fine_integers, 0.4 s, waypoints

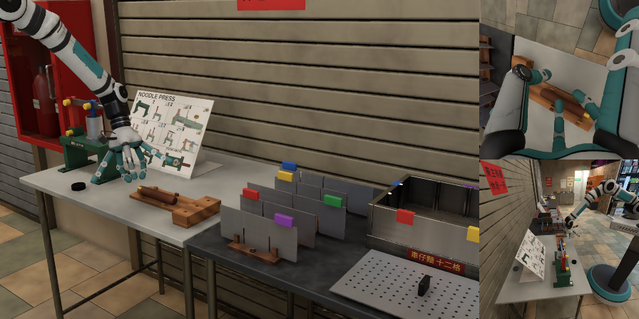R 526 366 120, 24 -36 -90, -15 90 -40, 52, tips 0 -34 147, 113 -37 129, 20 27 146, -20 28 147, -112 -36 130. Base. Camera 815 -1001 615, 2 95 -31, 100 -3 -2
52615,36568,11970,-2886,28619,-5851,5190,0,-3396,14688,11306,-3691,12892,1963,2724,14643,-2009,2782,14688,-11172,-3629,13025,0,0,0

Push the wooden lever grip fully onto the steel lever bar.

56028,39917,10128,6154,29972,-2129,5264,0,-3351,14676,11308,-3660,12888,1974,2768,14667,-2007,2796,14683,-11282,-3642,12907,8,14,-1
